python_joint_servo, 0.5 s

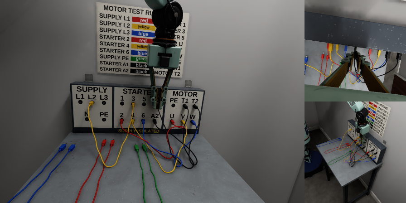R joints 34 47 90 11 39 -67, 784 -461 168, 13 6 -99, 41 -91 0, 12. Torso joints 201. Base. Camera 155 -617 337, 93 27 -24, 29 -95 7
arm.servo_j([0.594, 0.820, 1.578, 0.191, 0.676, -1.163])
arm.gripper.move(0.012)
torso.move(0.201)
base.move(0.000, 0.000, 0.000)

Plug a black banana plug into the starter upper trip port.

arm.servo_j([0.577, 0.830, 1.557, 0.195, 0.679, -1.147])
arm.gripper.move(0.000)
base.move(0.000, 0.000, -0.001)
